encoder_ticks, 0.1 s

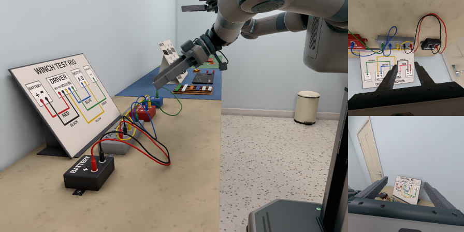R joints 69 58 -51 140 39 -46 -112, 591 -117 1267, 74 66 -7, 63 -73 -25, 128. L joints 100 52 -115 134 30 -89 110, 636 312 1013, 77 27 -58, -33 94 0, 60. Torso joints 710. Camera 410 1128 1187, 20 -93 -32, -98 -21 0
2834,2704,1472,3641,2495,1525,777,128,3191,2635,738,3574,2385,1031,3301,60,710

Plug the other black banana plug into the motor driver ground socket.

done
